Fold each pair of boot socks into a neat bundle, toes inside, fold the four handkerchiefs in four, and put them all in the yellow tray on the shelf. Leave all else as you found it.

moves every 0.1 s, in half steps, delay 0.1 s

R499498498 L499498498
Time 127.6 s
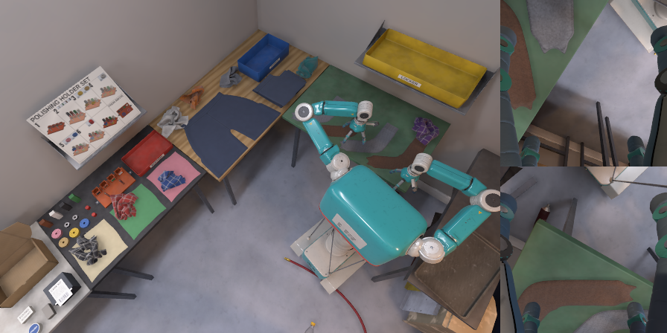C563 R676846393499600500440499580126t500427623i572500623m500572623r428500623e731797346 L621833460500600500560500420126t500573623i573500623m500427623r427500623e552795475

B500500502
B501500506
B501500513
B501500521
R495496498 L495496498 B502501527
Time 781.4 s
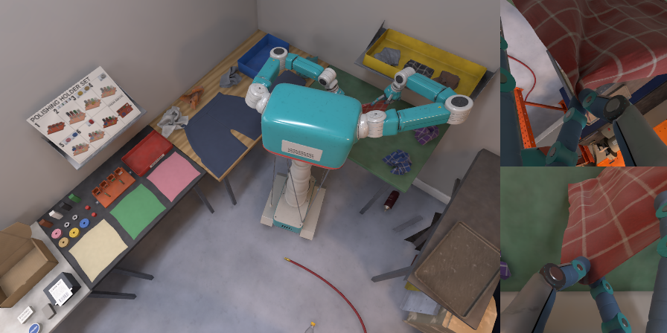C563 R667812499495599511483488598000t500498624i575500622m500510627r425500622e697744428 L605809489548583471558495582000t500503624i583500619m500495627r417500619e522770548

hold
L499500498
R499498498
hold
hold
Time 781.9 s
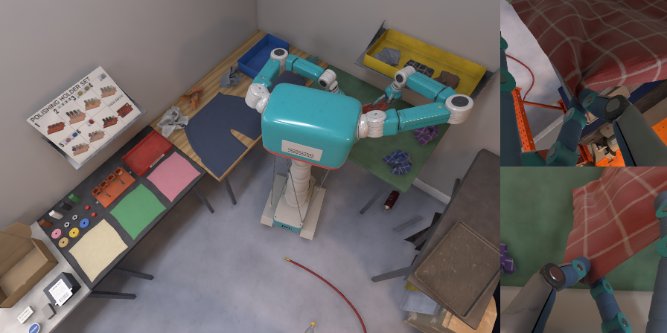C563 R668811499498600510481490598000t500498624i575500622m500510627r425500622e697743428 L605810488549582470557495582000t500503624i583500619m500495627r417500619e522771547

hold
hold
hold
hold
hold
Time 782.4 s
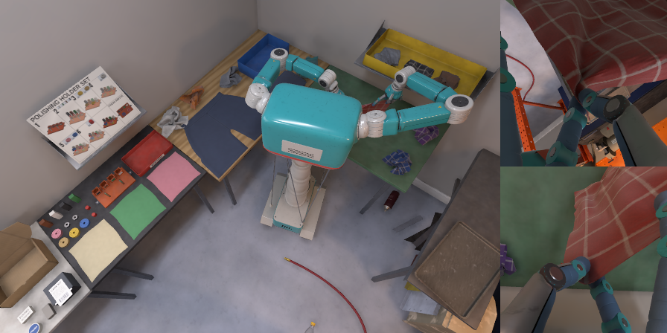C563 R668811499498600510481490598000t500498624i575500622m500510627r425500622e697743428 L605810488549582470557495582000t500503624i583500619m500495627r417500619e522771547

hold
hold
hold
hold
hold
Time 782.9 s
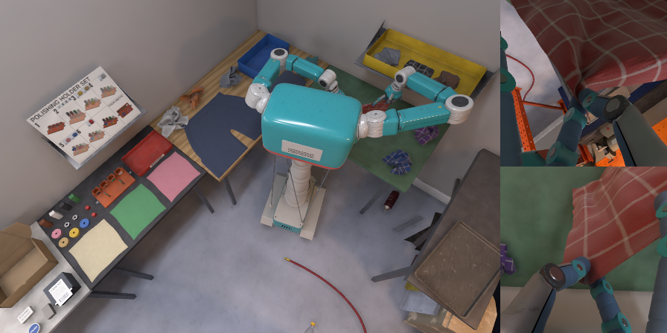C563 R668811499498600510481490598000t500498624i575500622m500510627r425500622e697743428 L605810488549582470557495582000t500503624i583500619m500495627r417500619e522771547

hold
hold
hold
hold
hold
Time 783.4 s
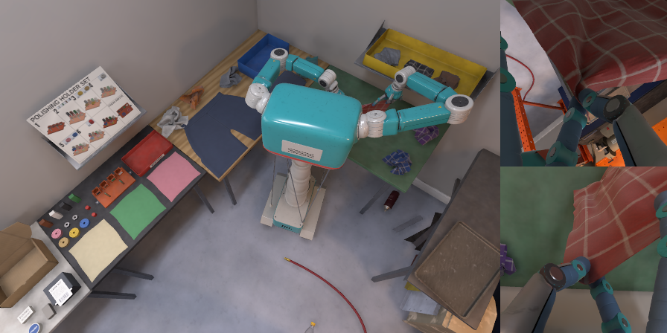C563 R668811499498600510481490598000t500498624i575500622m500510627r425500622e697743428 L605810488549582470557495582000t500503624i583500619m500495627r417500619e522771547

hold
hold
hold
hold
hold
hold
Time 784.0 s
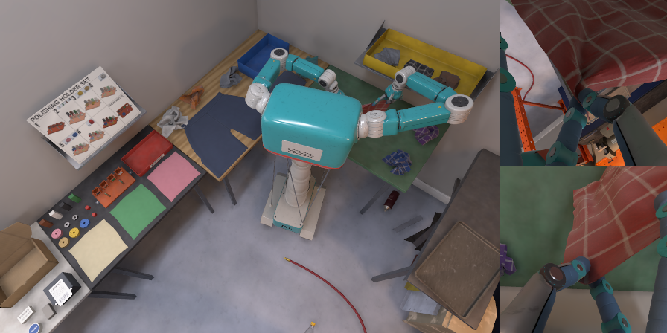C563 R668811499498600510481490598000t500498624i575500622m500510627r425500622e697743428 L605810488549582470557495582000t500503624i583500619m500495627r417500619e522771547

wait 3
R498500501502498499500 L497498499
R496502504 L496500500
R491508509502496499500 L492506502
R488512515503496501500 L491510504501500502500
R482516522504494500500 L487512506
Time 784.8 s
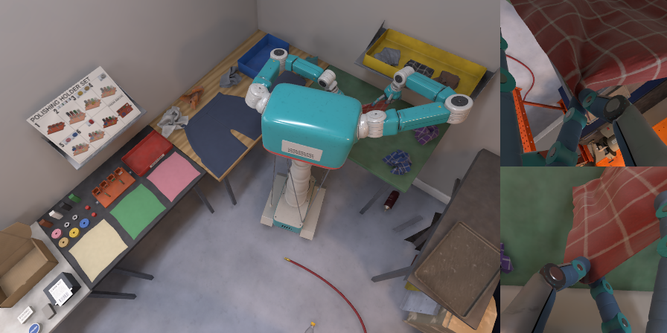C563 R667812500498599511479489597000t500498624i575500622m500510627r425500622e697744429 L605811489549582470557495582000t500503624i583500619m500495627r417500619e521772548

R480520526504492498500 L483514506504500503500
R478522527504490498500 L481518507
R476520528504490500500 L482518509502500504500
R476520528504492500500 L482518509
R477520530505492497500 L482518509501502502500
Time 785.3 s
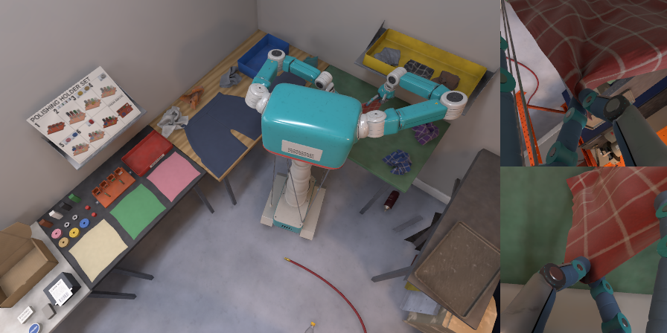C563 R662818507498599514472486595000t500498624i575500622m500510627r425500622e697748438 L601816491547584472557495582000t500503624i583500619m500495627r417500619e518774549

R475518530505490497500 L482518509501500502500
R472516530504490498500 L480518510502500504500
R474516529504490498500 L480520510
R475516530505492497500e491510536 L482520509504500503500
R473516531505492497500 L483518511
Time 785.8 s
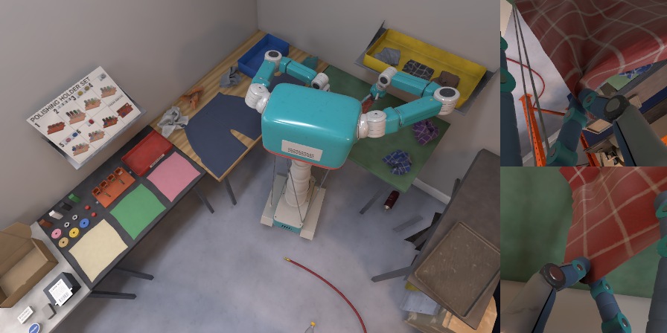C563 R655824516498599517464484592000t500498624i575500622m500510627r425500622e696753448 L596822494545585473558495581000t500503624i583500619m500495627r417500619e513776550

R472516530505490497500 L480518510502500504500
R471518528504490498500 L480518510
R474518529504490498500 L481520512501500502500
R474518529504492500500 L481520512502500504500
R473518527504494500500 L481520512504502504500
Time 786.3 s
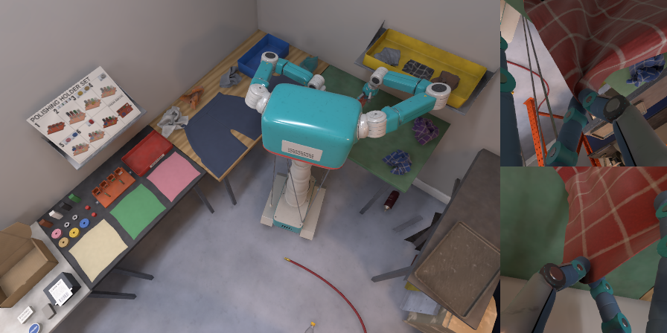C563 R648829524499598521456481588000t500498624i575500622m500509627r425500622e692757458 L591827497543586474558495581000t500503624i583500619m500495627r417500619e508779551

R473518527504494500500 L482520513
R473520527504494500500 L480522514504502503500
R471520528504492500500 L480522514504502504500
R473520527504492498500 L479522513504502504500e487498502
R473520527504494498500 L480522514504502504500
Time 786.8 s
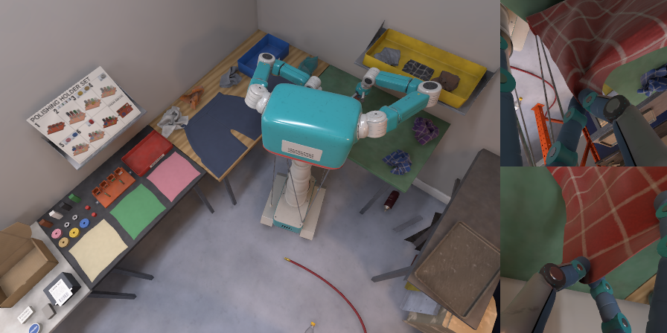C563 R641835532497597524450478584000t500498624i575500622m500509626r425500622e688763467 L586834502540588476560495580000t500503624i583500619m500495627r417500619e504780551

R473520527504494500500 L480522514504502503500
R472520525504494500500 L480522514502502504500
R472520525504494500500 L480522514504504504500
R472522525504494500500 L480522514504504504500
R472522525504494500500 L480522514504502504500
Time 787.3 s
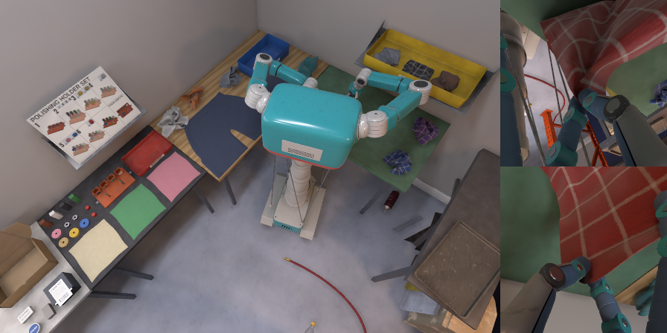C563 R634841540496596527445476580000t500498624i575500622m500509626r425500622e682768474 L581841506536591478562494579000t500503624i583500619m500495627r417500619e499781551

R472520525505494502500 L479522515504502504500
R472520525505494502500 L479524515504504504500
R474522524505494502500e477518521 L480524514504504504500
R472524525504494503500e475516522 L481524516505502506500
R472522525504494503500 L479524517505502506500
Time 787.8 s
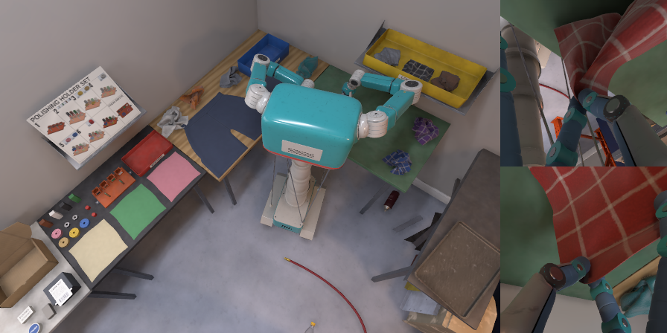C563 R627847547494595530441472576000t500498624i575500622m500509626r425500622e676774480 L576847510533593481564494577000t500503624i583500619m500495627r417500619e496782551

R472522525505494502500 L477524516504504504500
R471522523506496504500 L479522515504504504500
R471520523506496504500 L479522515505504506500
R472520525505494502500 L478522518505504506500
R472520525505494502500 L478522518504502504500
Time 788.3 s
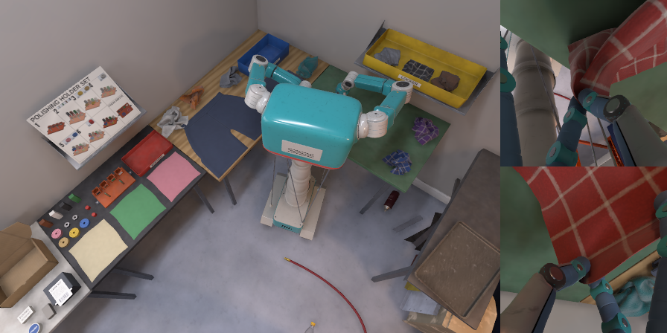C563 R619855555489593534439467572000t500498624i575500622m500509626r425500622e669780485 L570855515527595484567494574000t500503624i583500619m500495627r417500619e493783551

R471520526505496502500 L476520519504502504500e489496501
R471518526506496504500 L474520520505504506500
R471520526506496504500 L475520522505506506500
R471520526506496504500 L474522520503504505500
R468520525506496504500 L472522521503504505500
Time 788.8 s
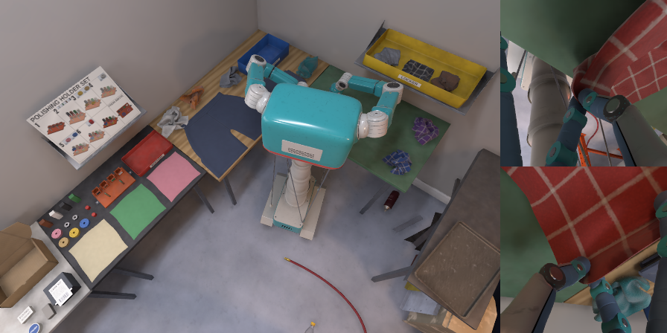C563 R611861562486591538436462567000t500498624i575500622m500509626r425500622e661785489 L564861521521597488569494572000t500503624i583500619m500495627r417500619e490783551

R468518525506496504500 L471520522504504504500
R469514527508496503500 L471516522505504506500
R469510527508498503500 L471510523505504506500
R469504527506498504500 L470504524504506504500
R467496528506498504500 L470498524504506504500
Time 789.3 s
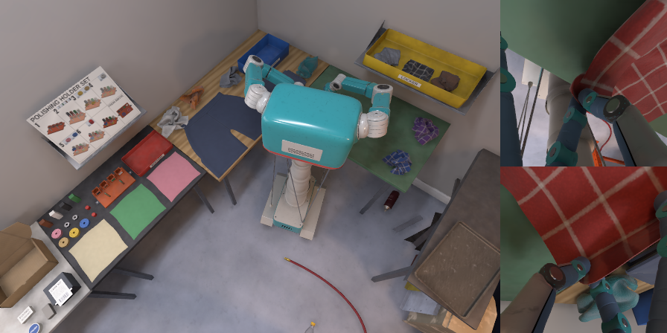C563 R604866569482589542435457563000t500498624i575500622m500509626r425500622e651791492 L557866527517598490572495569000t500503624i583500619m500495627r417500619e486783551

R464490527505500502500 L468490525504506504500
R463484528505500502500 L469484527504506504500
R465480529505500502500e463490516 L469480527504506507500e484470504
R469476527508500503500 L471476523503506505500e487470505
R476472519 L478474518504506503500e484470504
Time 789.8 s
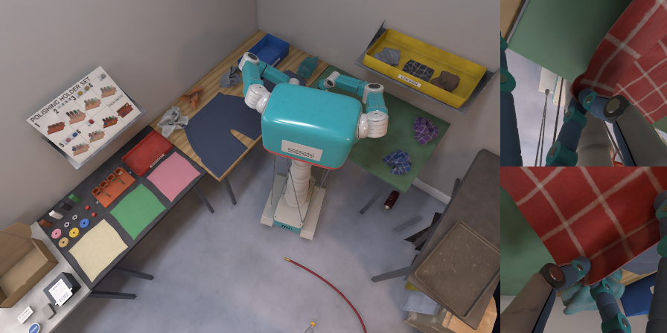C563 R594864578479586547436452560000t500498624i575500622m500509626r425500622e641791496 L548865535511599493576496565000t500503624i583500619m500495627r417500619e480777552

R482468513503500501500 L482470513504504503500
R485462510 L487464509501504502500
R488460508 L490458507500504500500
R494460505 L491460504500504500500
R496464502 L495464503
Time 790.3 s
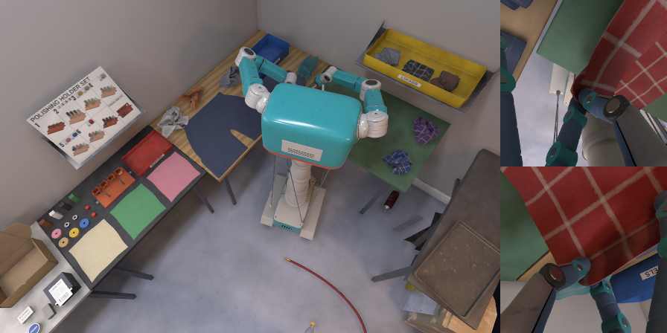C563 R589856582478584549436450559000t500498624i575500622m500509626r425500622e638787498 L543856539509599495579496561000t500503624i583500619m500495627r417500619e476769553

R497474499 L498474501
R499482498 L500482500
hold
hold
hold
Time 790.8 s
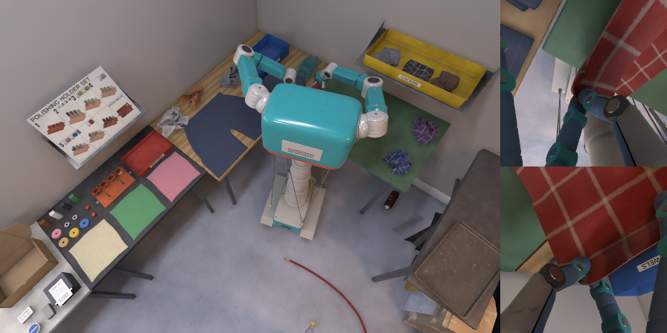C563 R588850583478584549437450559000t500498624i575500622m500509626r425500622e639784499 L543851539509599495580496560000t500503624i583500619m500495627r417500619e474765553

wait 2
R501500497 L500500496500502500500
R503502496 L500504496501504497500
R505508493 L502508495501506497500
R508514489499500503500 L503512492500508496500
R513518487 L505518488501512493500
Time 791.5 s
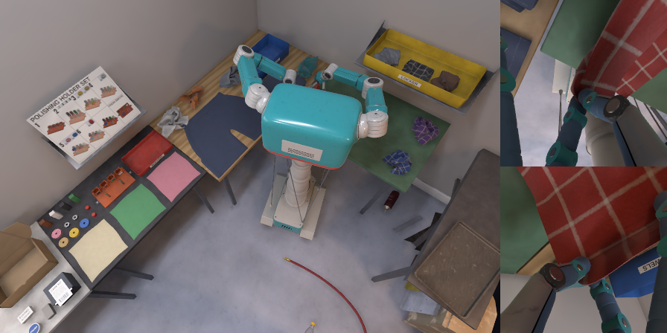C563 R589852582478585549437450559000t500498624i575500622m500509626r425500622e640785499 L543853539510599495581495558000t500503624i583500619m500495627r417500619e474766553

R517520485498502501500 L504522487501514493500
R515520481496502502500 L508522485501514493500
R516518478 L510518484503514492500
R521516478497500504500 L512516480504516489500
R520516477496502504500 L514514479504516489500
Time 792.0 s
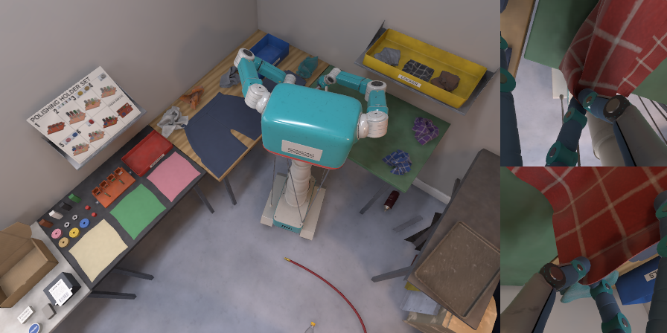C563 R593857578477585548438450560000t500498624i575500622m500509626r425500622e644788496 L545858536516599494587489548000t500503624i583500619m500495627r417500619e474771552

R520512474 L518514478504516489500
R520510472496502502500 L519512475504514489500
R521510471495502503500e528500488 L520510474504514489500
R520510472496502504500 L521510476504514489500
R520510474496502504500 L520512477504516491500e515516499
